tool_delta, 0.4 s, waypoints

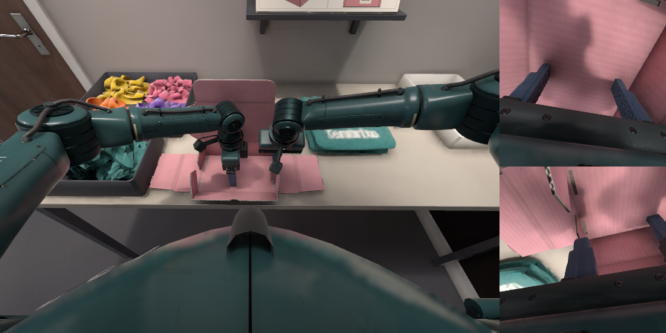R 79 457 401, 0 94 33, -100 -1 2, 0. L -50 515 389, 0 100 0, 0 0 100, 89. Base. Head 0 52. Camera 530, 0 79 62, 100 0 0

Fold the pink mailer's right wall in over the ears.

R502499505500501500500 L503494484500500500485 E500500
